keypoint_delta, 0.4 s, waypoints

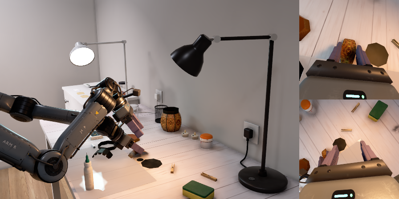R -53 391 1077, 56 83 1, 2 0 -100, 68. L -72 544 1247, 64 68 37, 50 0 -87, 45. Base. Camera 575, -1 24 97, 100 3 0

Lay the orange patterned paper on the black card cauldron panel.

R502504507493504499492504499 L496480500497500503502501496 B500501500
